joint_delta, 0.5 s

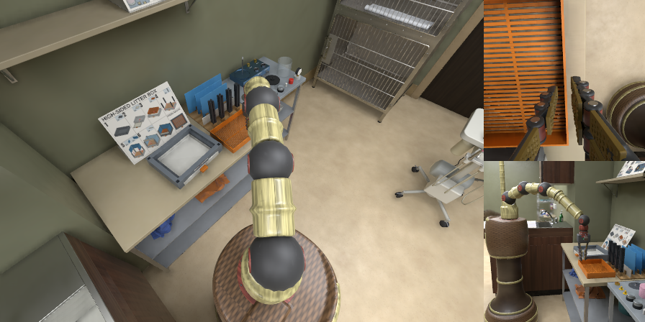R joints 48 67 15 45 0 53 -134, 569 -589 108, 1 0 -100, -100 7 -1, 19. Torso joints 344. Base. Camera 26 128 1075, 37 -43 -82, -76 -65 0

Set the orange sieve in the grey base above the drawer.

R500558494463500487500481 B500500500
